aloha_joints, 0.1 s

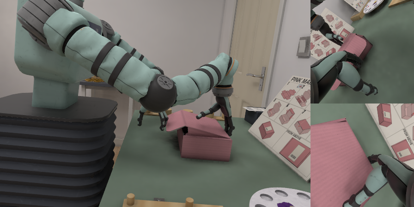R joints 62 17 -37 74 89 -127 79, 519 -50 886, -50 -12 -86, 83 20 -52, 81, tips 13 -22 97, 17 105 95, 3 103 98. L joints 60 24 -77 129 68 -130 137, 318 -21 868, -3 1 -100, -97 24 3, 67, tips 13 2 104, 18 -80 105, 4 -74 106. Torso joints 252. Base. Camera 324 -799 1117, 0 98 -21, 100 1 8
[1.052, 0.413, -1.352, 2.248, 1.188, -2.272, 2.383, 0.83, 0.013, 0.002, 0.104, 0.018, -0.080, 0.105, 0.004, -0.074, 0.106, 1.089, 0.296, -0.640, 1.293, 1.557, -2.223, 1.386, 1.00, 0.013, -0.022, 0.097, 0.017, 0.105, 0.095, 0.003, 0.103, 0.098, 0.252, 0.000, 0.000, 0.000]

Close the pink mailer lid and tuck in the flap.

[1.050, 0.440, -1.387, 2.243, 0.999, -2.198, 2.332, 0.88, 0.013, 0.003, 0.104, 0.018, -0.080, 0.105, 0.004, -0.083, 0.106, 1.204, 0.240, -0.641, 1.044, 1.716, -2.325, 1.370, 1.00, 0.013, -0.021, 0.097, 0.018, 0.098, 0.099, 0.003, 0.100, 0.099, 0.252, 0.000, 0.000, 0.000]
